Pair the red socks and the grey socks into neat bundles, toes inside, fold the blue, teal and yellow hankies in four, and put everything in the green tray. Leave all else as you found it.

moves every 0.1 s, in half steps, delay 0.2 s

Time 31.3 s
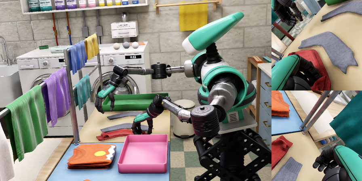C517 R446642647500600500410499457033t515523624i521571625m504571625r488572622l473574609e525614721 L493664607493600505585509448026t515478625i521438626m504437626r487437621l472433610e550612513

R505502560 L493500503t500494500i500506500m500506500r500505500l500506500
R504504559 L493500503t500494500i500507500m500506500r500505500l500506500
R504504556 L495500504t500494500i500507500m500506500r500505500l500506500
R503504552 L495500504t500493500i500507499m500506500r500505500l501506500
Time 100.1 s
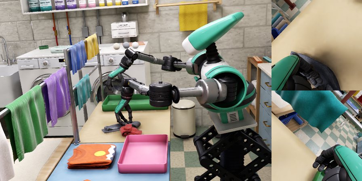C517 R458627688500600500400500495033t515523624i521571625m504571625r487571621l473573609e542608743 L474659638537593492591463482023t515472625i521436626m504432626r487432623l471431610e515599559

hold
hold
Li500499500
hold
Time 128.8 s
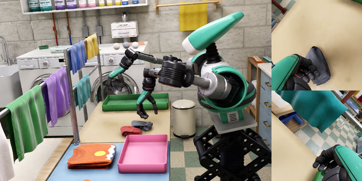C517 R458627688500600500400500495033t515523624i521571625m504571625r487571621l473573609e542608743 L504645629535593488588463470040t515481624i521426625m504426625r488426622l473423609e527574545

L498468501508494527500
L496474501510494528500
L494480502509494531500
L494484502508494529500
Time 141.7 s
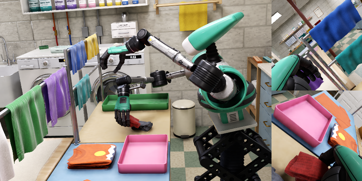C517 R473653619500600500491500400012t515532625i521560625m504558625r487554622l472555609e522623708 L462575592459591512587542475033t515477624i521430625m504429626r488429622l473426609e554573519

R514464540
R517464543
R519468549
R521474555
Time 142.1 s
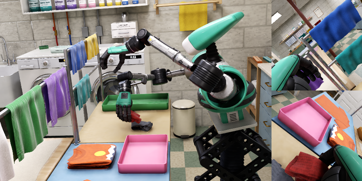C517 R476647626500600500491500400012t515532625i521560625m504558625r487554622l472555609e524620715 L462575592459591512587542475033t515477624i521430625m504429626r488429622l473426609e554572519

R522484562
R525488567
R529492571
R530492576
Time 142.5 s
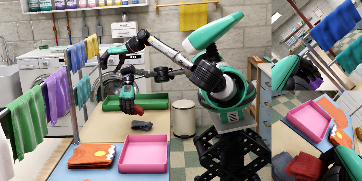C517 R481643638500600500491500400012t515532625i521560625m504558625r487554622l472555609e529620725 L462575592459591512587542475033t515477624i521430625m504429626r488429622l473426609e554572519

R531492580e547492562
R531492583
R533494586
R534496591
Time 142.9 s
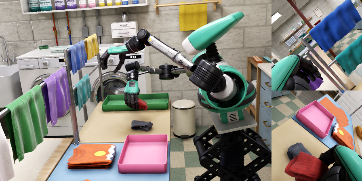C517 R487641655499600500491500400012t515532625i521560625m504558625r487554622l472555609e539619738 L462575592459591512587542475033t515477624i521430625m504429626r488429622l473426609e554573519

R535496592
R535496592
R534498591
R534500591
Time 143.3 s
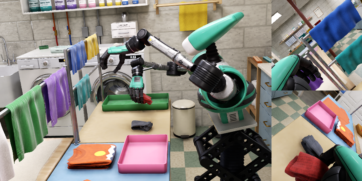C517 R494640674499600500491500400012t515532625i521560625m504558625r487554622l472555609e553617750 L462575592459591512587542475033t515477624i521430625m504429626r488429622l473426609e554573519

R534500593
R535502595
R535504595
R537506594
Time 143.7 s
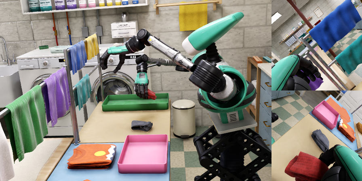C517 R501641693499600500491500400012t515532625i521560625m504558625r487554622l472555609e570612758 L462575592459591512587542475033t515477624i521430625m504429626r488429622l473426609e554573519

R535508592
R533510586
R530512579
R526512571
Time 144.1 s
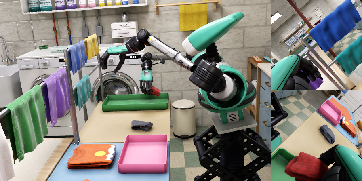C517 R508642712499600500491500400012t515532625i521560625m504558625r487554622l472555609e586603761 L462575592459591512587542475033t515477624i521430625m504429626r488429622l473426609e554573519

R522514562
R517514553
R514522543e517496499
R509528534
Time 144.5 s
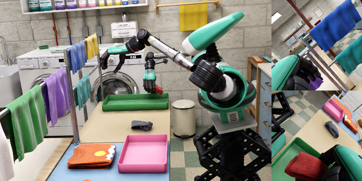C517 R513645725500600500491500400012t515532625i521560625m504558625r487554622l472555609e594597761 L462575592459591512587542475033t515477624i521430625m504429626r488429622l473426609e554573519

R507536525
R505540519
R503528510
hold
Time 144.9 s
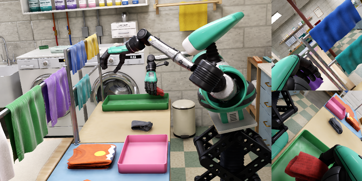C517 R515652731500600500491500400012t515532625i521560625m504558625r487554622l472555609e595597760 L462575593459591512587542475033t515477624i521430625m504429626r488429622l473426609e554572519

hold
R500498500
hold
R500502500
R500506500
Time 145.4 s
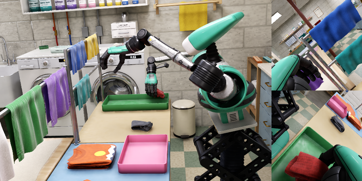C517 R515654731500600500491500400012t515532625i521560625m504558625r487554622l472555609e595597760 L462575592459591512587542475033t515477624i521430625m504429626r488429622l473426609e554572519

R502512499
R503516500503500500500
R503518500504500499500
R501520502504500499500
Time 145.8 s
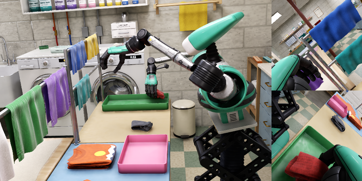C517 R515656731500600501491501400012t515532625i521560625m504558625r487554622l472555609e595597760 L462575592459591512587542475033t515477624i521430625m504429626r488429622l473426609e554572519

R500520500503500500500
R502520499503500500500
R503518500503500500500
R501514502503500500500
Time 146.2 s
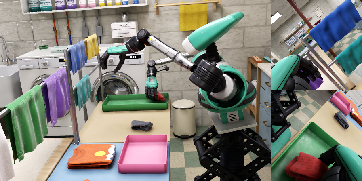C517 R515660732500600504491504400012t515532625i521560625m504558625r487554622l472555609e595598761 L462575592459591512587542475033t515477624i521430625m504429626r488429622l473426609e554572519

R501510502
hold
hold
hold
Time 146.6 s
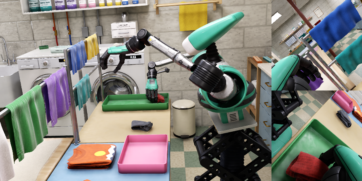C517 R515663732500600505491505400012t515532625i521560625m504558625r487554622l472555609e595598761 L462575592459591512587542475033t515477624i521430625m504429626r488429622l473426609e554572519

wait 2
R499500498503500500500t500501500i500500501m500501500r500501500l500501501
R500500497504500499500t500491500i500510501m500511501r500511501l498512503
R500500497504500499500t500479500i500521501m500524501r500523501l499521502
R500500497504500499500t500476500i500523500m500526500r500531499l500525500
Ri500525499m500521499l502520498
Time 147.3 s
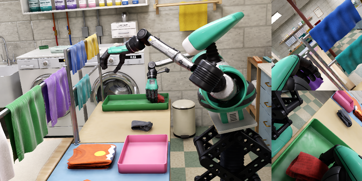C517 R515662732501600507491507401023t515527625i521563626m504565626r487561623l471563612e594598761 L462575592459591512587542475033t515477624i521430625m504429626r488429622l473426609e554572519

R500502497503500500500i500521498m500515499r500512499l501514497
R500504497504500499500i500516498m500510499l501507498
R500502497504500499500i500510498m500507499
R500502497504500499500i500504499m500506500
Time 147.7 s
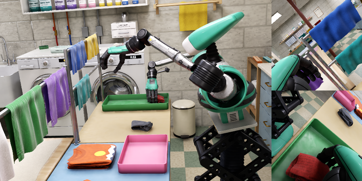C517 R515662732501600509491509401069t515506625i521591625m504589625r487588622l472588610e594598761 L462575593459591512587542475033t515477624i521430625m504429626r488429622l473426609e554572519

R499502496i500498501
R499502496503500500500i500493502
Ri500492502m499503502
R500502500504500499500i500492501
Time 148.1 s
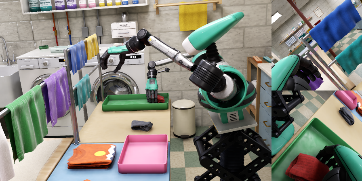C517 R515662731501599511491511401073t515505625i521596624m504591624r487589622l472591609e594598761 L462575592459591512587542475033t515477624i521430625m504429626r488429622l473426609e554572519

R500504500i500492501m499500502
R500504500m499499501
R500504500i499500500m500498501
R500504500i500502500
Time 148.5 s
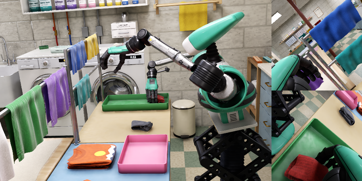C517 R515661731501599512491512401069t515505625i521587626m504592625r487589622l472591609e594598761 L462575592459591512587542475033t515477624i521430625m504429626r488429622l473426609e554572519

R500504500504500499500m500498501
R500504500m500497501
R500502500
R500498500m499497501
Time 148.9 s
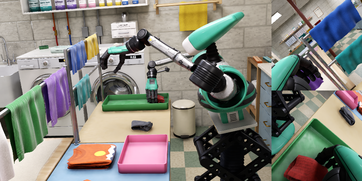C517 R515661730501599513491513401069t515505625i521588626m504591626r487589622l472591609e594598761 L462575592459591512587542475033t515477624i521430625m504429626r488429622l473426609e554572519

R500492500
R500484500m500497500
R502478499m501500499
R502474499
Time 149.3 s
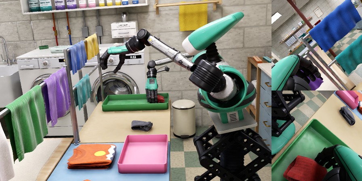C517 R515660730501599514491514401068t515505625i521588626m503588626r487589622l472591609e594598761 L462575593459591512587542475033t515477624i521430625m504429626r488429622l473426609e554572519

R500472497
R499470498497500500500
R499470498
R497468500496502501500
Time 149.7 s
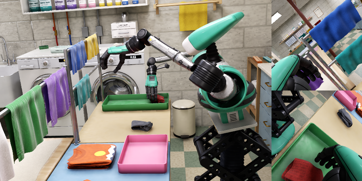C517 R515653730501599513491513401068t515505625i521588626m504588625r487589622l472591609e595597760 L462575592459591512587542475033t515477624i521430625m504429626r488429622l473426609e554572519

R497466497493502501500
R497464497493502501500
R496464498493502501500
R497476500
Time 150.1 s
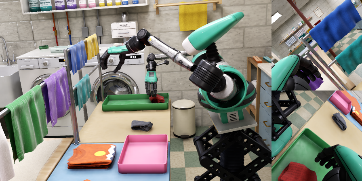C517 R515647729501600509490509401068t515505625i521588626m504588625r487589622l472591609e595597760 L462575592459591512587542475033t515477624i521430625m504429626r488429622l473426609e554572519

R500492500497500500500
hold
hold
R498496488500502500500t500496500i500504500m500504500r500504500l500504499
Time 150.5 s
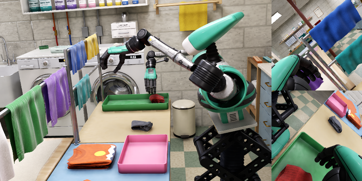C517 R514644729501600507489507401068t515505625i521588626m504588625r487589622l472591609e595597760 L462575592459591512587542475033t515477624i521430625m504429626r488429622l473426609e554572519

R496492475t500490500i500510500m500510500r500510500l500508497
R495490465497502500500t500490500i500510500m500510500r501510500l500508496
R496490463497504500500
R494490461496504501500
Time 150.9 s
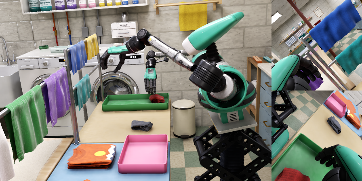C517 R514643725501600506488506401086t515497625i521598626m504597626r487597622l473596607e594597761 L462575592459591512587542475033t515477624i521430625m504429626r488429622l473426609e554572519

R493490459497504503500
R492490455496504501500
R494490451497504500500
R493492449497504500500
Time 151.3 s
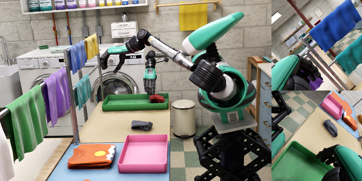C517 R512641716500600504485504401090t515495625i521599626m504599625r488599622l473596606e592599761 L462575592459591512587542475033t515477624i521430625m504429626r488429622l473426609e554572519

R490492446498504501500
R489492445496506501500
R489492442
R491494441497506500500
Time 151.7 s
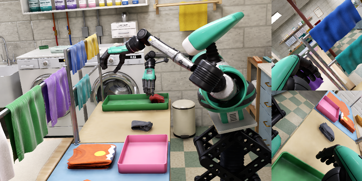C517 R510640705500600502482502402090t515495625i521599626m504599625r488599622l473596606e587602761 L462575592459591512587542475033t515477624i521430625m504429626r488429622l473426609e554572519

R490496436498506501500
R489496435498506501500
R487496433498504501500
R487498433498504501500
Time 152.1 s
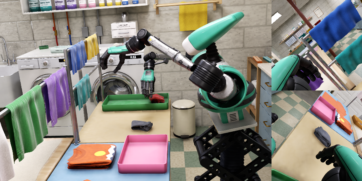C517 R508639692500600501478501403090t515495625i521599626m504599625r488599622l473596606e579607760 L462575592459591512587542475033t515477624i521430625m504429626r488429622l473426609e554572519

R486500429498506501500
R486502422500506500500e434524479
R485504417500506500500
R481506413500506500500
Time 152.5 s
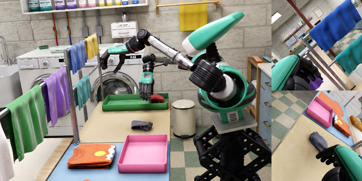C517 R505639677500600500474500403090t515495625i521599626m504599625r488599622l473596606e567613757 L462575593459591512587542475033t515477624i521430625m504429626r488429622l473426609e554572519

R480508411498506501500
R480510411498506501500
R481512413498506501500
R482512417500506503500
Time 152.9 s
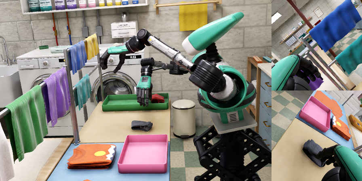C517 R501640659501600500470500405090t515495625i521599626m504599625r488599622l473596606e551618748 L462575592459591512587542475033t515477624i521430625m504429626r488429622l473426609e554572519

R483514424500506503500
R485516433500506500500
R488518443500504500500e464506462
R491518456498504501500
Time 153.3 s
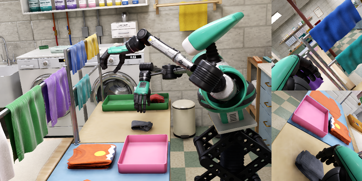C517 R498643643501600500466501406090t515495625i521599626m504599625r488599622l473596606e539622737 L462575592459591512587542475033t515477624i521430625m504429626r488429622l473426609e554572519

R493518469
R497526477498502501500
R497530480500502500500
R499534483500502500500
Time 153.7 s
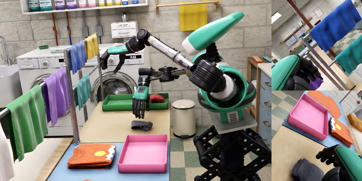C517 R496648635500600500464500407090t515495625i521599626m504599625r488599622l473597606e535623732 L462575592459591512587542475033t515477624i521430625m504429626r488429622l473426609e554572519

R500532487
R499532493
R499528496
R502524499
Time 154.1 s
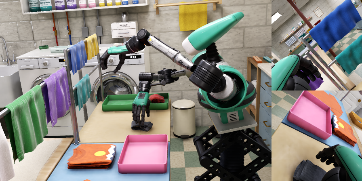C517 R495655632500600500463500407090t515495625i521599626m504599625r488599622l473597606e535627731 L462575592459591512587542475033t515477624i521430625m504429626r488429622l473426609e554572519

R500522500
R500520500
R500518500500502500500
R501516502
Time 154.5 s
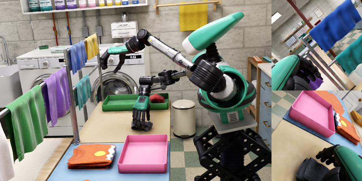C517 R495660632500600500463500407090t515495625i521599626m504599625r488599622l473597606e536629731 L462575592459591512587542475033t515477624i521430625m504429626r488429622l473426609e554572519

R501514502
R500514500
R500512500
hold
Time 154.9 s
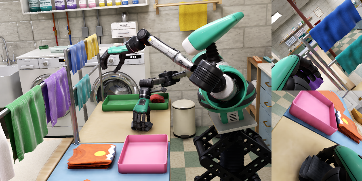C517 R495663632500600500462500407090t515495625i521599626m504599625r488599622l473597606e537630731 L462575592459591512587542475033t515477624i521430625m504429626r488429622l473426609e554572519

hold
Rt500501500i500499500m500497500r500499499l499497502
Rt500507500i500493500m500492500r500493499l500492503
Rt500510500i500490500m500488500r500489500l500489503
Rt500509499i500491499m500488500r499487500l500491502
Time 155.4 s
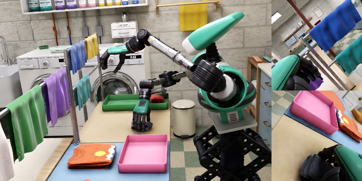C517 R495664632500600500462500407084t515497625i521596626m504597625r488597621l472593608e537630731 L462575592459591512587542475033t515477624i521430625m504429626r488429622l473426609e554572519

Rt500509499i500491499m500488500r499488500l500489500
Rt500510500i500489500m500488500r500488500l500489500
Rt500511500i500487500m500488500r500489500l500496500
Rt500511500i500493500m500495500r500495500l500497500
